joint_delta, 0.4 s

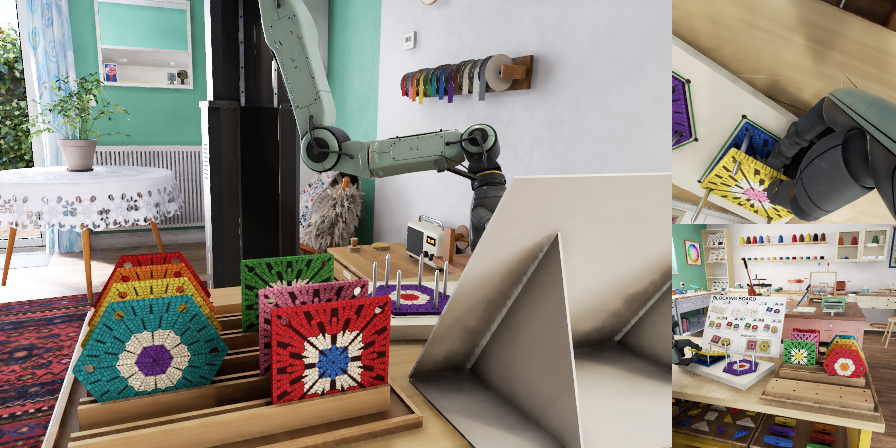R joints -38 12 88 -29 -82 -115, 600 201 74, 85 -40 -33, -26 21 -94, 5, tips 19 43 148, 31 66 151, 8 68 149, -13 51 67. Torso joints 701. Camera 1164 -453 304, -85 48 -20, 49 87 2

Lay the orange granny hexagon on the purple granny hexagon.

R549538484614435445506t500497500i500504500m500503500r500499500
